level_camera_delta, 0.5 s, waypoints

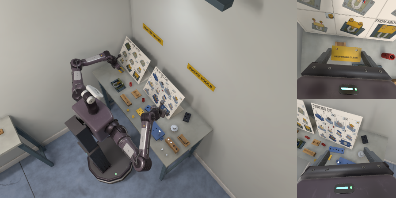R 116 1382 753, 30 73 61, 89 0 -45, 110. L -277 1648 1378, 31 92 24, 61 0 -80, 95. Base. Camera 2591, 1 85 52, 100 -1 0

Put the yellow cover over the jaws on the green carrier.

R501500499500500500500 L488500382499500501490 B500499500
